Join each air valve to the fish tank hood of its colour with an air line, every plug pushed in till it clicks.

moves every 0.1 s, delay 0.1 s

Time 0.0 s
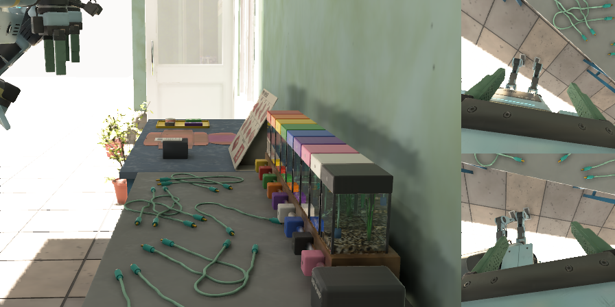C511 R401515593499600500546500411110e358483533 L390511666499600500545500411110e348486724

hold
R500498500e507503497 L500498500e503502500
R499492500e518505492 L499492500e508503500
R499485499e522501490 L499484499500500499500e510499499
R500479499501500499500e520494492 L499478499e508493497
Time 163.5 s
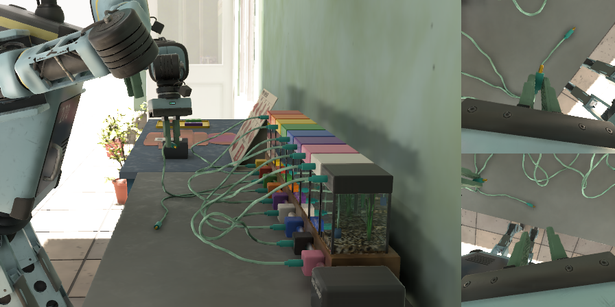C511 R445528599518598510550500414030e453497522 L463566661509598482412499452012e438507750

L526485554499476500500
L530486553500475500500e471495523
L535490551500475499500e478496516
L539493548500475499500e486499510
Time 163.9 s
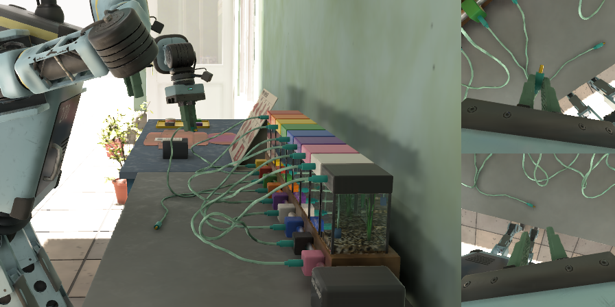C511 R445528599518598510550500414030e453496522 L475559685516598485436499423012e425505761

L543498544500476499500e496501503
L548498541500476498500
L550503538500477499500
L551505536500477499500
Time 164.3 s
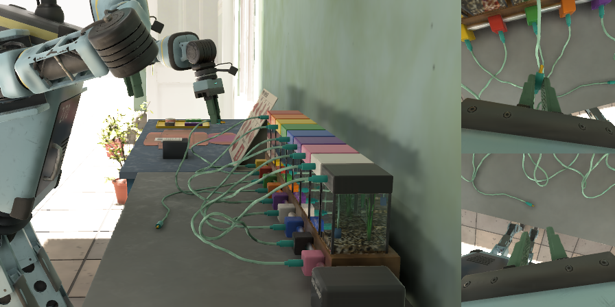C511 R445528599518598510550500414030e453497522 L495558704522597492469499405012e426506761

L551505532501478498500
L549505528501481498500e523499481
L542504520501486499500
L532503512501491499500
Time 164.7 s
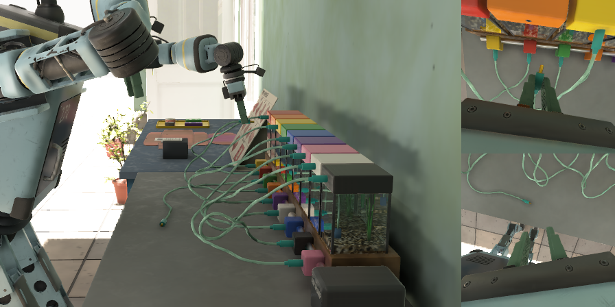C511 R445528599518598510550500414030e453497522 L517560718524597499499499400012e435507753

L518502504500496499500
L506500500500499499500
hold
hold
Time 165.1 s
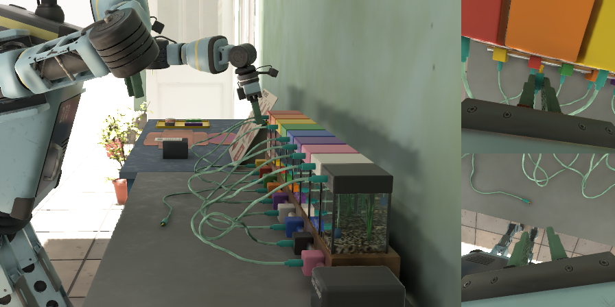C511 R445528599518598510550500414030e453497522 L523561720525597501506500400012e438507750

L504501503
L507500506
L507500504
L506500502
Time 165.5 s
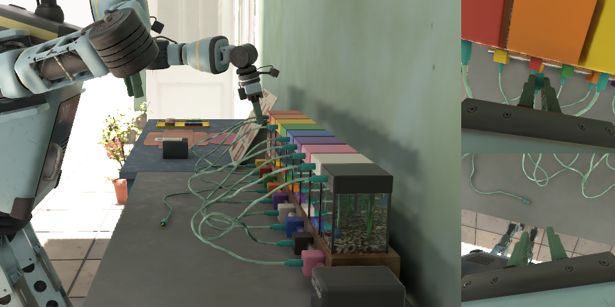C511 R445528599518598510550500414030e453497522 L525561722525597501505499400012e439508749

L506500501
L506500500
L507500500501500499500
L508500501
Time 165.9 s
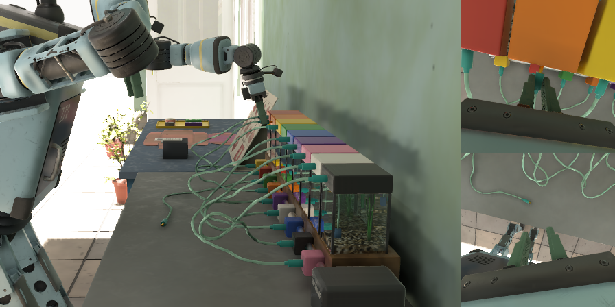C511 R445528599518598510550500414030e453497522 L528561722525597501505500400012e441508747

L506500501500500499500
hold
hold
L508500500
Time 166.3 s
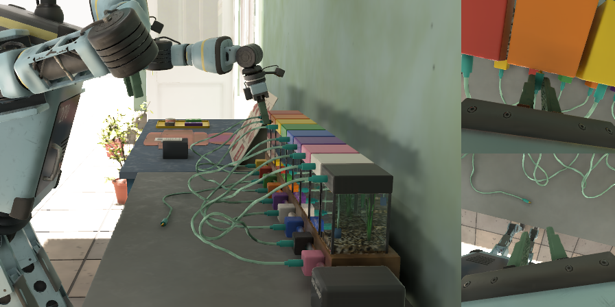C511 R444528599518598510550500414030e453497522 L529561722526597501505500400012e441508746

L514500501500500498500
L515500501500500495500
L516501501501500493500
L516500501
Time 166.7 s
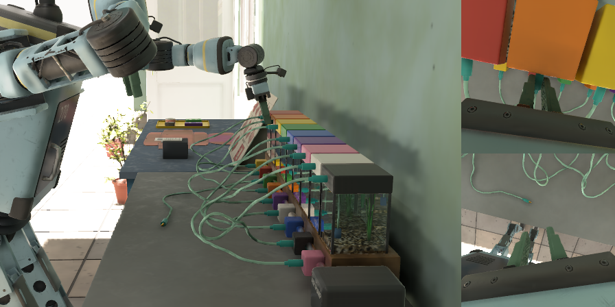C511 R444528599519598510550500414030e453497522 L530561722527596501505500400012e443509745

L516500501500500496500
L512500501500500497500
L508500501500500497500
L507500501
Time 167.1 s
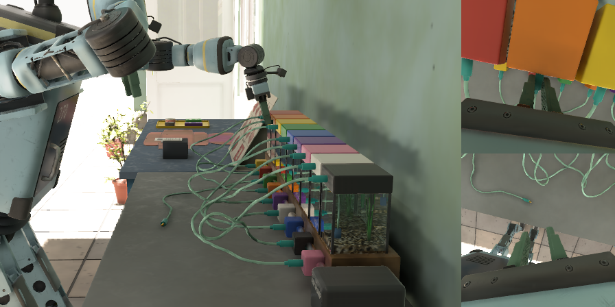C511 R444528599519598510550500414030e453497522 L530561722526597501505500400012e443508745

hold
L508500500
hold
L507500500500500498500
L504500500500500499500
L501500500500500500518e499496501
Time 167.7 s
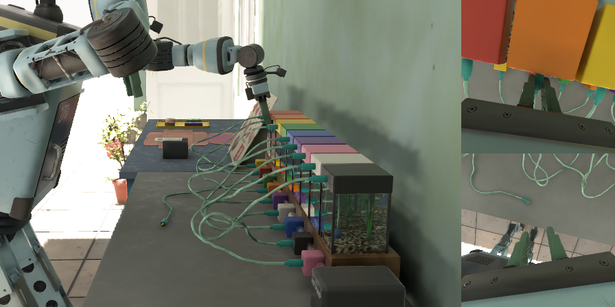C511 R444528599518598510550500414030e453497522 L530561722526597501505500400012e442508745

hold
L501500500500500500500
hold
L498498499
